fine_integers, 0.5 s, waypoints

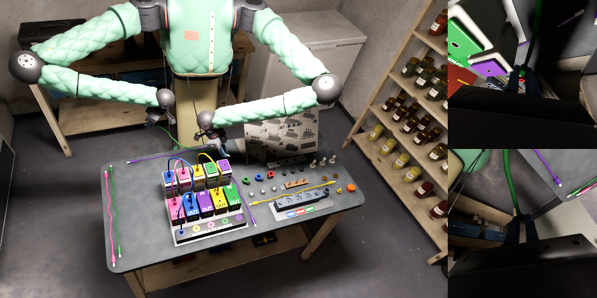R 377 -263 176, -19 -41 -89, 91 -42 0, 13. L 546 84 128, 18 42 -89, -92 39 0, 13. Base. Camera 1426 -118 1210, -64 14 -76, 13 99 8
37705,-26340,17594,23926,15218,-5749,1306,54611,8355,12804,-15045,22731,3626,1335,0,0,0

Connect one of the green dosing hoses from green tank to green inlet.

51744,-16361,21901,27437,16290,1362,34,68607,8667,16620,-16851,27451,-698,38,-8,0,-1
